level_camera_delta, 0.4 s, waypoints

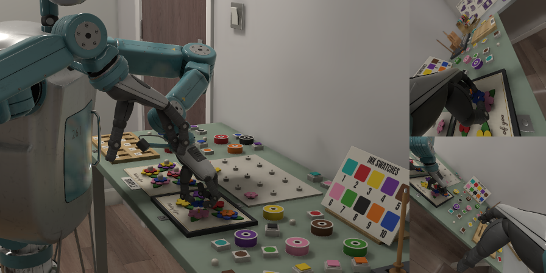R -98 301 993, 0 100 0, 91 0 41, 96, tips 15 -12 123, 21 106 124, 4 106 125. L -10 532 1315, 0 100 1, -81 0 59, 13, tips 17 -26 107, 17 -65 107, 6 -44 70. Base. Camera 564, 0 27 96, 100 0 0

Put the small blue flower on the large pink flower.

R500500500 L500505501499500500499t500499500i500502499m500500500 B500500500
